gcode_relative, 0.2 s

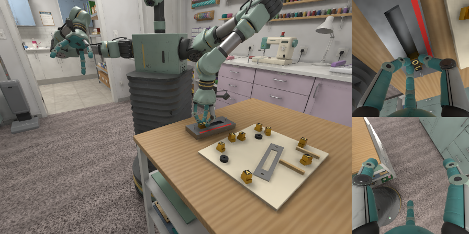R 419 -221 1070, 61 31 -73, 10 -95 -31, 142, tips 0 -82 147, 71 41 147, -71 41 147. L 332 326 825, 3 -2 -100, 60 80 0, 13, tips 0 28 146, 7 -3 147, -6 -4 147. Base. Camera 995 443 1166, -85 -31 -43, -34 94 -1

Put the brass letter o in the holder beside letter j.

T2 G91 G1 X0.6 Y-0.1 Z10.3 A0.0 B0.0 C0.0 S17.0
T2 M100 (thumb) 0.0 2.8 0.3
T2 M100 (index) 2.6 -1.3 0.0
T2 M100 (middle) -3.1 -1.5 -0.2
